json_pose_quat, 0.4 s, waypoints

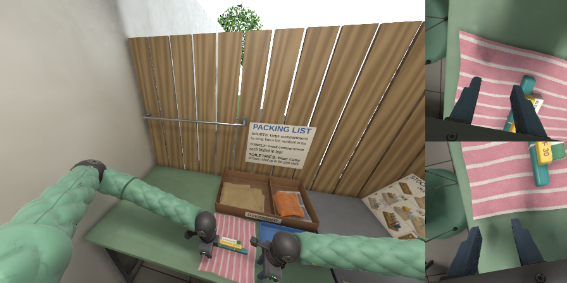R 473 -98 81, 0 27 -96, 100 2 0, 39. L 494 120 74, 6 -8 -99, 100 0 6, 39. Base. Camera 152 22 822, 86 22 -46, 25 -97 0
{"right": {"position": [0.473, -0.098, 0.081], "rotation": [0.096, -0.693, -0.708, -0.095], "gripper": 0.039}, "left": {"position": [0.494, 0.120, 0.074], "rotation": [0.050, 0.708, 0.705, -0.009], "gripper": 0.039}, "base": [0.000, 0.000, 0.000]}

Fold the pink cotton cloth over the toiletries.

{"right": {"position": [0.460, -0.061, 0.042], "rotation": [0.099, -0.700, -0.701, -0.097]}, "left": {"position": [0.461, 0.140, 0.042], "rotation": [0.038, 0.707, 0.706, -0.037]}}
